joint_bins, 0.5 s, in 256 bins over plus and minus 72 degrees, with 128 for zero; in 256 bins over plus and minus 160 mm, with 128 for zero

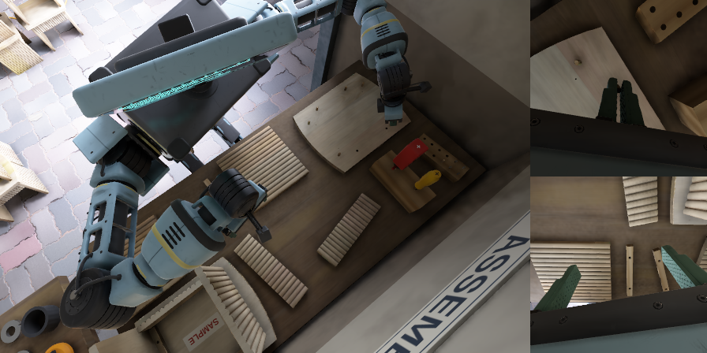R joints 143 42 -86 123 -69 96 -98, 403 -156 200, 0 0 -100, 0 -100 0, 110. L joints 136 67 -107 109 73 -77 76, 547 405 74, 31 17 -94, 52 -86 1, 6. Torso joints 302. Base. Camera 556 -206 880, -26 22 -94, 77 64 -6

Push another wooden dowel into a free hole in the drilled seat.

128 128 128 128 128 128 128 255 126 128 127 129 126 130 129 0 128 128 128 128
